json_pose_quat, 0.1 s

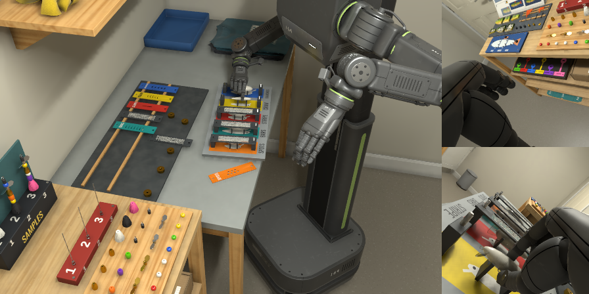R 171 -252 868, 28 38 -88, 50 73 47, 5, tips 13 25 104, 14 49 105, 5 37 57, -8 33 52, -18 33 47. L 380 390 1207, 0 0 -100, -99 -17 0, 81, tips 13 10 103, 18 -89 104, 3 -90 105, -11 -90 102, -24 -88 86. Base. Camera 958 1016 1963, -35 -65 -67, -87 49 -2
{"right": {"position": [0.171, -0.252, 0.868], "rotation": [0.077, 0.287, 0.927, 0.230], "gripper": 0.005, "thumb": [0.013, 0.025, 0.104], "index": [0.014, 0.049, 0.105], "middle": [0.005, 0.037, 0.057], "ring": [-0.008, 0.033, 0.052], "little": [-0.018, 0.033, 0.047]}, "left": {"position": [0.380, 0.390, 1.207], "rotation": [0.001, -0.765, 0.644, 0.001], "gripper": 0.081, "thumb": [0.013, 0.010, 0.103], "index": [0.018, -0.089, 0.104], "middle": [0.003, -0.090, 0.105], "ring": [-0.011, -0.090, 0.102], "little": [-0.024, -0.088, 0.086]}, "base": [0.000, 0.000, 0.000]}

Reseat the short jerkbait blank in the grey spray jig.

{"right": {"position": [0.171, -0.252, 0.877], "rotation": [0.065, 0.289, 0.935, 0.196], "gripper": 0.000, "thumb": [0.014, 0.037, 0.101], "index": [0.016, 0.037, 0.101], "middle": [0.005, 0.037, 0.055], "ring": [-0.008, 0.033, 0.050], "little": [-0.017, 0.033, 0.046]}, "left": {"rotation": [0.001, -0.765, 0.644, 0.002]}}
